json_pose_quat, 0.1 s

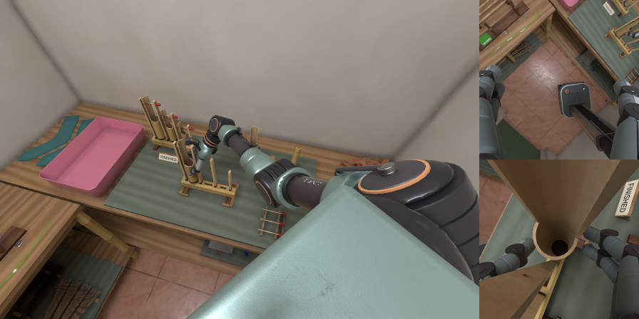R 648 -212 174, 27 52 -81, 88 -47 -1, 55, tips 0 -37 145, 12 36 147, -12 35 147. L 387 398 720, 39 -19 -90, -16 -98 14, 126, tips 0 75 145, 12 -74 147, -12 -74 147. Base. Head -38 52. Camera 113 -45 877, 49 -38 -78, -61 -79 0
{"right": {"position": [0.648, -0.212, 0.174], "rotation": [0.164, -0.817, -0.486, -0.264], "gripper": 0.055, "thumb": [0.000, -0.037, 0.145], "index": [0.012, 0.036, 0.147], "middle": [-0.012, 0.035, 0.147]}, "left": {"position": [0.387, 0.398, 0.720], "rotation": [0.084, 0.973, -0.065, 0.206], "gripper": 0.126, "thumb": [0.000, 0.075, 0.145], "index": [0.012, -0.074, 0.147], "middle": [-0.012, -0.074, 0.147]}, "base": [0.000, 0.000, 0.000], "head": [-0.660, 0.901]}

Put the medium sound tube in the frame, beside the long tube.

{"right": {"position": [0.644, -0.217, 0.192], "gripper": 0.056, "middle": [-0.012, 0.036, 0.147]}}
